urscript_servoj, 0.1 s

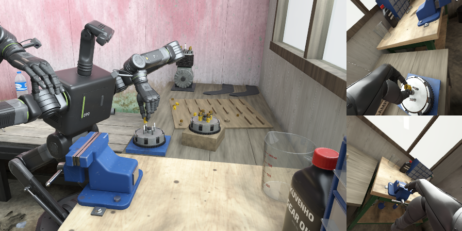R joints 140 90 -52 126 -80 103 -144, 329 -378 303, 34 0 -94, 94 0 34, 96, tips 15 -12 123, 21 106 124, 4 106 125, -13 107 122, -28 104 102. L joints 137 24 -92 121 84 -76 79, 430 -16 134, 0 1 -100, -93 38 0, 4, tips 15 -33 124, 16 -58 126, 7 -45 63, -10 -43 56, -22 -42 51. Torso joints 125. Base. Camera 1056 -906 541, -46 82 -34, 87 50 2
servoj([2.4475, 1.5750, -0.9069, 2.1945, -1.4011, 1.7950, -2.5073]) # right
rq_move(0) # right
set_thumb([0.015, -0.012, 0.123]) # right
set_index([0.021, 0.106, 0.124]) # right
set_middle([0.004, 0.106, 0.125]) # right
set_ring([-0.013, 0.107, 0.122]) # right
set_little([-0.028, 0.104, 0.102]) # right
servoj([2.3840, 0.4266, -1.6076, 2.1123, 1.4677, -1.3233, 1.3724]) # left
rq_move(245) # left
set_thumb([0.015, -0.033, 0.124]) # left
set_index([0.016, -0.058, 0.126]) # left
set_middle([0.007, -0.045, 0.063]) # left
set_ring([-0.010, -0.043, 0.056]) # left
set_little([-0.022, -0.042, 0.051]) # left
set_torso([0.125])
set_base([0.000, 0.000, 0.0000])

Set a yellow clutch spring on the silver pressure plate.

servoj([2.4475, 1.5735, -0.9068, 2.1949, -1.4013, 1.7950, -2.5061]) # right
servoj([2.3743, 0.4096, -1.6069, 2.1152, 1.4502, -1.3137, 1.3897]) # left
rq_move(255) # left
set_thumb([0.016, -0.044, 0.121]) # left
set_index([0.018, -0.047, 0.122]) # left
set_ring([-0.010, -0.043, 0.055]) # left
set_little([-0.021, -0.042, 0.051]) # left
